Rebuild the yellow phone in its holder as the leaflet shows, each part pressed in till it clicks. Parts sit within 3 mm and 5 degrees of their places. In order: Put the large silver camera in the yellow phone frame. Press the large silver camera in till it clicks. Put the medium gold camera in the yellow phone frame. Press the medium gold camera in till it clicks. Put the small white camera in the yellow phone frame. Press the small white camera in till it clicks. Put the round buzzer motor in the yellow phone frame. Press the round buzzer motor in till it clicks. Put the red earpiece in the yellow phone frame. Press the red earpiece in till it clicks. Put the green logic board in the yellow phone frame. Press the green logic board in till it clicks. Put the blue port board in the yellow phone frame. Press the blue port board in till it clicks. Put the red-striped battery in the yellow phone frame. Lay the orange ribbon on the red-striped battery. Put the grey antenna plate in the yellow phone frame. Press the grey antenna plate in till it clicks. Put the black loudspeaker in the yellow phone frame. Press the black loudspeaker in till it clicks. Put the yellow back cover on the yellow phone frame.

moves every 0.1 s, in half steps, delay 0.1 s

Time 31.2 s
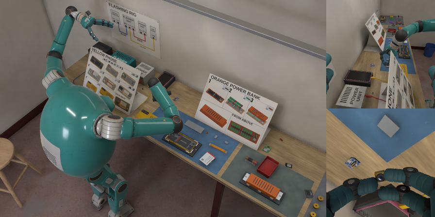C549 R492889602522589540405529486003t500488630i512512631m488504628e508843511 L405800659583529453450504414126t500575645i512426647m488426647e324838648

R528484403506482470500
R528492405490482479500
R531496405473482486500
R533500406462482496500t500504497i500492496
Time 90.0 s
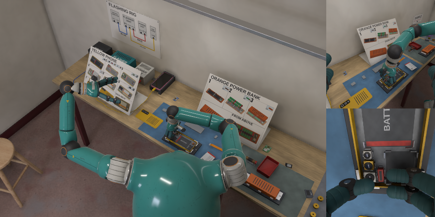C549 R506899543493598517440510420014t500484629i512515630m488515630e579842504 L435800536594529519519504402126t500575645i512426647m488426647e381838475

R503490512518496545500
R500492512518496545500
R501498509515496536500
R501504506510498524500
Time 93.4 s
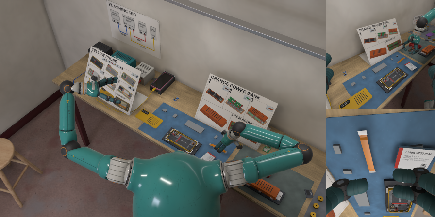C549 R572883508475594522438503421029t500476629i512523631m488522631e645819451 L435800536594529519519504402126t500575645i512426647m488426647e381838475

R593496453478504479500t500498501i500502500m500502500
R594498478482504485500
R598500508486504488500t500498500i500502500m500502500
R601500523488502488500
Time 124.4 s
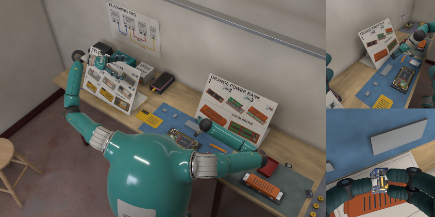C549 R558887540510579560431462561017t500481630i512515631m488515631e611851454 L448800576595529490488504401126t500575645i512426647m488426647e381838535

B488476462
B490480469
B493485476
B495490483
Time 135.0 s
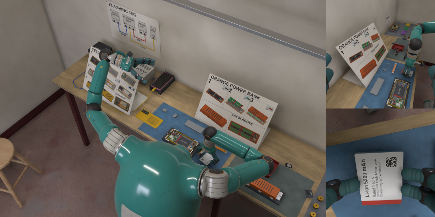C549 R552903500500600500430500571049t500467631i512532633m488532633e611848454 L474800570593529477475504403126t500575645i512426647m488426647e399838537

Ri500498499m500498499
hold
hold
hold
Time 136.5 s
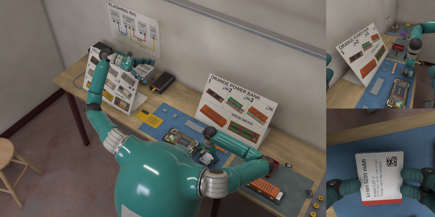C549 R552903500500600500430500571048t500467630i512532632m488532632e611848454 L474800570593529477475504403126t500575645i512426647m488426647e399838537

R499478502500490500500
R494456506500478500500
R487446513506462499500
R478448519508450498500
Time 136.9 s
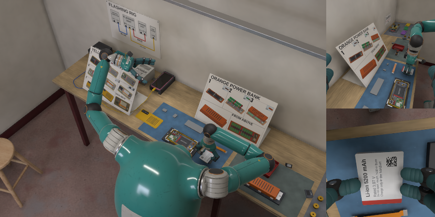C549 R551895502500600502419499558048t500467630i512532632m488532632e611843457 L474800570593529477475504403126t500575645i512426647m488426647e399838537

R469458525509444497500
R462470532512444496500
R457480539512444496500
R456486541511444495500
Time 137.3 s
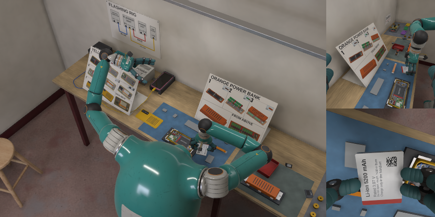C549 R544888508500600510403497524048t500467630i512532632m488532632e608839463 L474800570593529477475504403126t500575645i512426647m488426647e399838537

R454492541508444496500
R454496541508444496500
R454500541504442493500
R455504542500442493500
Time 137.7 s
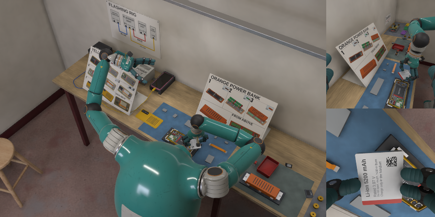C549 R533887518498599515403502475048t500467630i512532632m488532632e599835475 L474800570593529477475504403126t500575645i512426647m488426647e399838537

R455510542497444493500
R456516541493444493500
R462524535486446493500
R470532528481450492500
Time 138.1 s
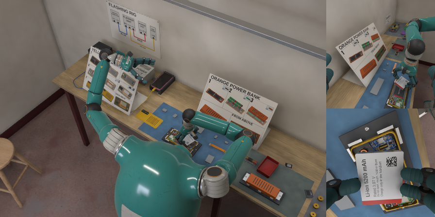C549 R523890527498600508422503437048t500467630i512532632m488532632e588833484 L474800570593529477475504403126t500575645i512426647m488426647e399838537

R481538518487458494500
R491538511492468497500
R498524503496484499500
hold
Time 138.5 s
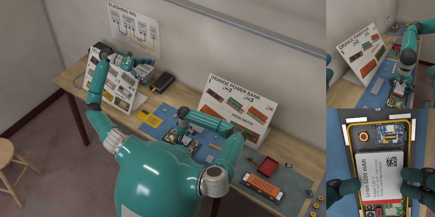C549 R520898529500600499440499420048t500467630i512532632m488532632e581834487 L474800570593529477475504403126t500575645i512426647m488426647e399838537

hold
hold
R500502500503500499500
R498506499503498499500
R499508497
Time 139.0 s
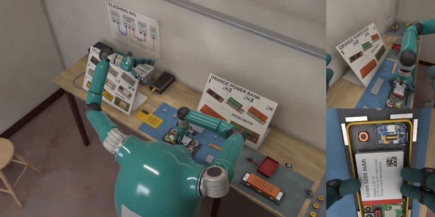C549 R520898529500600500440500420048t500467630i512532632m488532632e581834487 L474800570593529477475504403126t500575645i512426647m488426647e399838537

R498508499
R500508500
R500508500
R500508500
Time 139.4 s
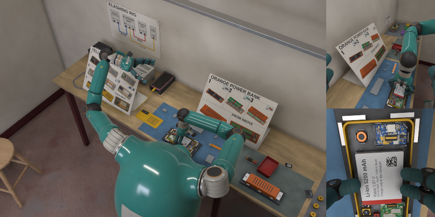C549 R520900529500600501440501420048t500467630i512532632m488532632e581836486 L474800570593529477475504403126t500575645i512426647m488426647e399838537

R500508500
R500500500
hold
hold
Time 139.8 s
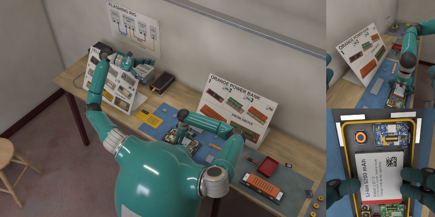C549 R520901529500600501440500420048t500467631i512532632m488532632e581836486 L474800570593529477475504403126t500575645i512426647m488426647e399838537

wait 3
R500498500
Rt500503499i500498499m500498499
Rt500500501i500500501m500500501
Rt500498502i500502503m500502503
Rt500499502
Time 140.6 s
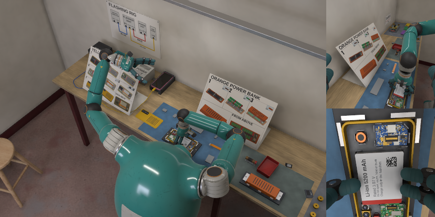C549 R520901529500600501440501420048t500467631i512532632m488532633e581836486 L474800570593529477475504403126t500575645i512426647m488426647e399838537

Rt500499501
hold
hold
R500498500t500500499i500500498m500500499
R500494500t500502497i500498496m500502500
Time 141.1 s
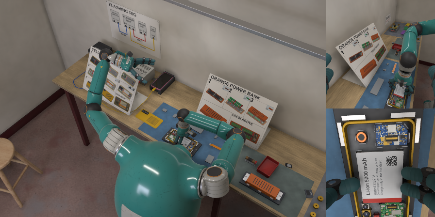C549 R520900529500600501440500420050t500466632i512533634m488533635e581836486 L474800570593529477475504403126t500575645i512426647m488426647e399838537

Rt500502498i500499500m500501500
R500498500t500504498i500498501m500498499
Rt500501499i500499499m500498496
Rt500499501i500499499m500499500
Rt500502501i500498498m500498500
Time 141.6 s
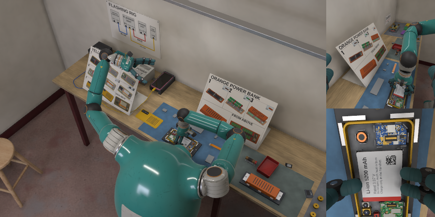C549 R520900529500600501440501420046t500468630i512531632m488532633e581835486 L474800570593529477475504403126t500575645i512426647m488426647e399838537

Rt500500499i500500499m500499499
Rt500501500
Rt500502499i500498499
Rm500501499
Rt500504499i500497499m500500499
R498500499t500502500i500498500m500496500
R498502499t500501500i500499500m500498500
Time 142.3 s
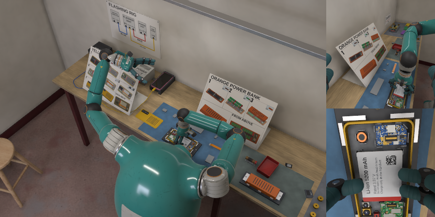C549 R520900529500600501440501420041t500471629i512528630m488531631e581835486 L474800570593529477475504403126t500575645i512426647m488426647e399838537

R500508500t500503499i500497499m500496499
R500514500t500499500i500499500m500499500
R500516500t500502499i500498499m500497499
R500516500t500499501i500500501m500499501
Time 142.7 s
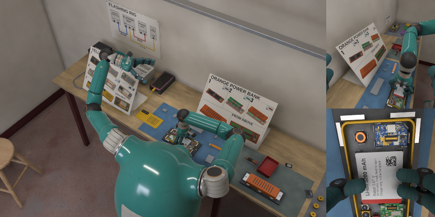C549 R520901529500600501440501420036t500473629i512526630m488527630e581836486 L474800570593529477475504403126t500575645i512426647m488426647e399838537

Ri500501502
hold
Rt500498501i500502502m500500502
Ri500502502
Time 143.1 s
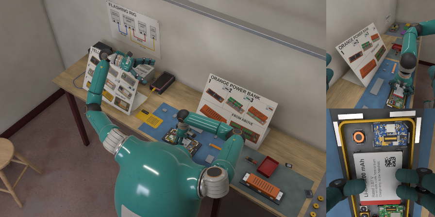C549 R520902529500600501440500420035t500473629i512525629m488526629e581837486 L474800570593529477475504403126t500575645i512426647m488426647e399838537

Rt500498502i500503503m500501503
hold
R504508501t500500501i500502502m500501502
R507482500503500499500t500503500i500499501m500499501
R517454497510500499500t500505498i500497499m500496499
R541434489527498503500t500507497i500494498m500494498
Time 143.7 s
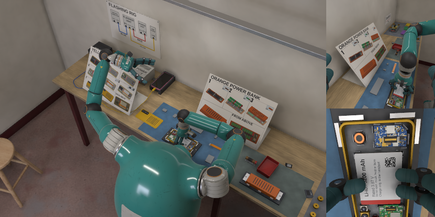C549 R521899529500600502441502420034t500474629i512525631m488526631e584834486 L474800570593529477475504403126t500575645i512426647m488426647e399838537

R565438481540498505500t500504499i500496499m500496499
R583458476535498502500t500498501i500501501m500501501
R595476476521498497500t500499501i500500501m500500501
R601490478506500494500t500497501i500501501m500501501
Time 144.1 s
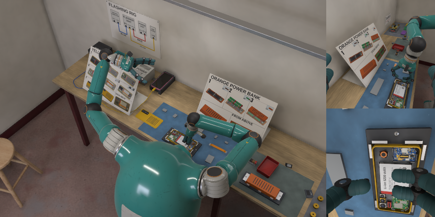C549 R534888526498597525441519421026t500479628i512521629m488522629e600830475 L474800569593529477475504403126t500575645i512426647m488426647e399838537

R601500478496500492500t500501500i500498500m500498500
R600514480483498493500t500503501i500497501m500497501
R594524481474498495500t500502500i500499500m500499500
R575538487468500501500t500504499i500498499m500498499
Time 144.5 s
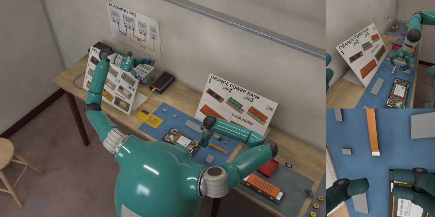C549 R556888521502597523443520420026t500478629i512521630m488521630e613826461 L474800570593529477475504403126t500575645i512426647m488426647e399838537

R555550493465500503500t500499500i500499500m500499500
R531552497474498502500t500502499i500498499m500497499
R513546499490498501500t500501501i500499501m500498501
R503528499t500501500i500499500m500499500
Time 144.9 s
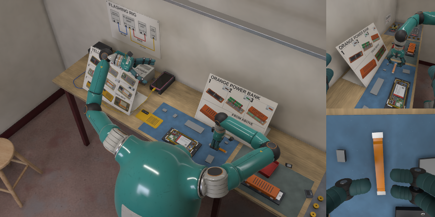C549 R569899518501600500444501417021t500480628i512519630m488519630e614829460 L474800570593529477475504403126t500575645i512426647m488426647e399838537

R500510500t500500501i500500501m500500501
hold
hold
R500512500499502502500
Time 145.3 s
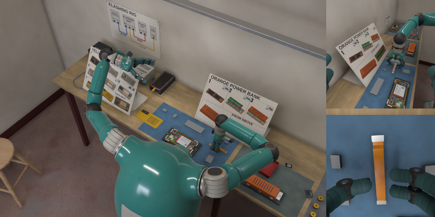C549 R569901518501600500444501417021t500481629i512519631m488518631e613830460 L474800570593529477475504403126t500575645i512426647m488426647e399838537

R500522500
R500522500
R500516500500500500500
R500510500
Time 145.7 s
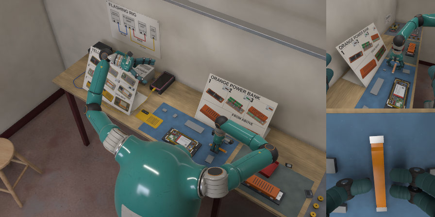C549 R569905518500600500443500417021t500481629i512519631m488518631e613832460 L474800570593529477475504403126t500575645i512426647m488426647e399838537

hold
R500500500
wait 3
R500498500500498500500t500504500i500496500m500496500
Rt500505500i500495500m500495500
Ri500495500m500495500
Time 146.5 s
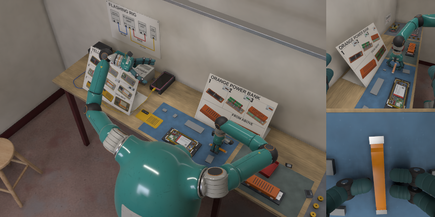C549 R569905518500600500444500417017t500483629i512517631m488517631e613832460 L474800570593529477475504403126t500575645i512426647m488426647e399838537

Rt500503500i500495500m500495500
Rt500503500i500495500m500495500
Rt500503500i500495500m500495500
Rt500499500i500499500m500499500
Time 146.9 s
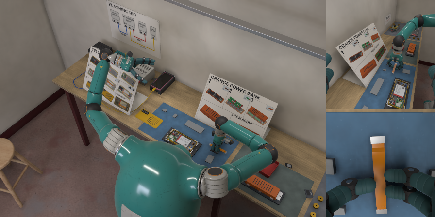C549 R569905518500600500444500417009t500486630i512512631m488512631e613832460 L474800570593529477475504403126t500575645i512426647m488426647e399838537

Rt500501499i500499499m500499499
Rt500501498i500499498m500498498
Ri500499499
Rt500503499i500498499m500497499
R500500500
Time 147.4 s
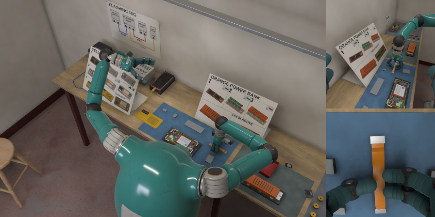C549 R569905518500600500444500417006t500487629i512510630m488510630e613832460 L474800570593529477475504403126t500575645i512426647m488426647e399838537

R500498500m500498500
Ri500497499m500498499
hold
hold
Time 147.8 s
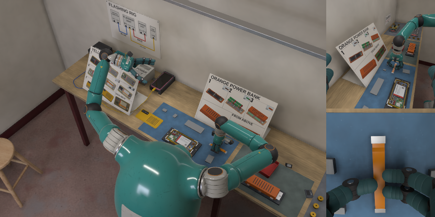C549 R569905518500600500444500417005t500488629i512510630m488509630e613832460 L474800570593529477475504403126t500575645i512426647m488426647e399838537

R494468501
R484436502504502501500
R462422503523502498500
R437430504538500497500
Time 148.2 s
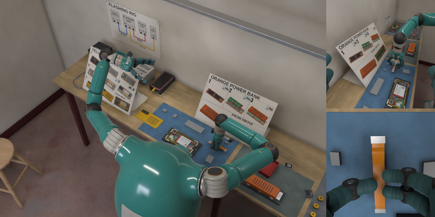C549 R567896518500600504443503418005t500487629i512510630m488509630e614827460 L474800570593529477475504403126t500575645i512426647m488426647e399838537

R415448509539500499500
R401470512529500503500
R396486515516500505500
R395496517502500508500
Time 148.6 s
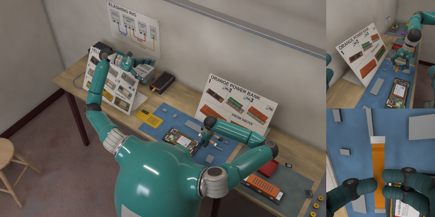C549 R547886521500596528443524421005t500487629i512510630m488509630e608828467 L474800570593529477475504403126t500575645i512426647m488426647e399838537

R395506517488500507500
R401518516476500503500
R417530517467500500500
R438542514464500496500
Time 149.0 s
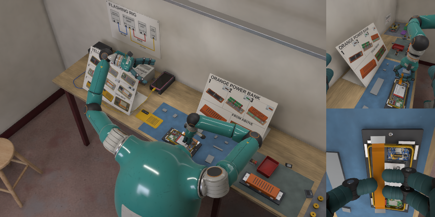C549 R527887524497598520442514420005t500487629i512510630m488509630e595830479 L474800570593529477475504403126t500575645i512426647m488426647e399838537

R462548506474500495500
R482544502488500497500
R496528499
R500510500500500500500
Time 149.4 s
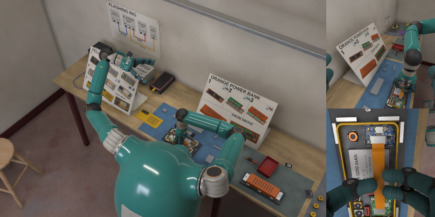C549 R517898526500600500443500418005t500487629i512510630m488509630e581835487 L474800570593529477475504403126t500575645i512426647m488426647e399838537

hold
hold
hold
R500504500
R500510500
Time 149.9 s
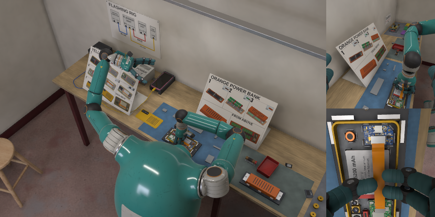C549 R518898526500600500443500418005t500487629i512510630m488509630e581835487 L474800570593529477475504403126t500575645i512426647m488426647e399838537

R500512500
R500510500
R500510500
R498510499
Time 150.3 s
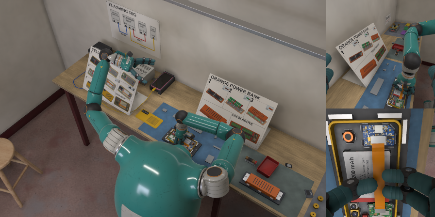C549 R518901526500600500443500418005t500487629i512510630m488509630e580837486 L474800570593529477475504403126t500575645i512426647m488426647e399838537

hold
R500500500
hold
hold
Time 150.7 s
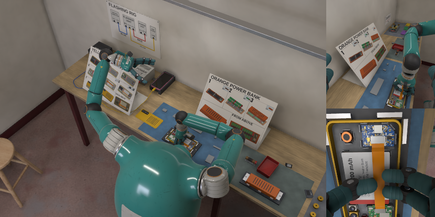C549 R518901526500600500443500418005t500487629i512510630m488509630e580837486 L474800570593529477475504403126t500575645i512426647m488426647e399838537

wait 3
R500502500
Rt500503499m500497499
Rt500501499i500499499m500499499
Rt500499500i500502500m500503500
Rt500497500i500505500m500505500
Rt500497501i500505501m500506501
Rt500497501
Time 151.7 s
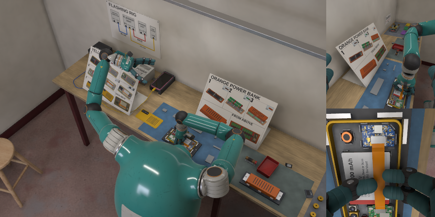C549 R518901526500600500443500418007t500487628i512511630m488511630e580837486 L474800570593529477475504403126t500575645i512426647m488426647e399838537

Rt500498501
Ri500502501
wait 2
R500494500t500500501m500501501
R500486500t500503500i500498500m500498500
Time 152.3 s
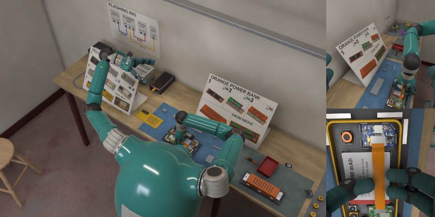C549 R518901526500600500443500418014t500484630i512515631m488515631e580837486 L474800570593529477475504403126t500575645i512426647m488426647e399838537

R500488500t500503499i500498499m500499499
R500494500t500504498i500497499m500497499
Rt500500499i500499500m500499500
Rt500501499i500499499m500498499
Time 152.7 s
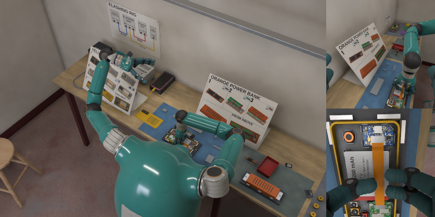C549 R518899526500600500443500418008t500487628i512512630m488512630e581836487 L474800570593529477475504403126t500575645i512426647m488426647e399838537

Rt500500501i500499500m500499500
Rt500501500
Rt500502501i500498501m500498501
R501500503t500504501i500496501m500496501
Rt500504501i500495501m500496501
R500500500t500504500i500495500m500495500
Rt500504500i500495500m500495500
